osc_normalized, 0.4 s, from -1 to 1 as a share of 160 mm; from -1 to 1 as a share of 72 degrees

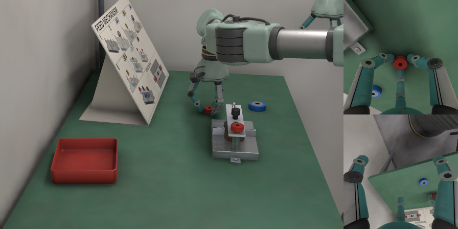R 501 -146 173, 0 0 -100, 0 100 0, 142, tips 0 -82 147, 71 41 147, -71 41 147. L 617 189 16, -1 0 -100, 70 72 -1, 33, tips 0 24 146, 21 -13 146, -20 -12 146. Base. Camera -421 1199 605, 70 -59 -39, -63 -77 3

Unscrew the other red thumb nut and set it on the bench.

[0.000, 0.000, 0.000, 0.000, 0.000, 0.000, -1.00, 0.000, 0.000, 0.000, 0.000, 0.000, 0.000, 0.000, 0.000, 0.000, 0.002, -0.005, 0.024, 0.000, 0.001, -0.038, 0.39, 0.000, 0.013, 0.000, 0.011, -0.005, 0.000, -0.014, -0.007, 0.000, 0.000, 0.000, 0.000]
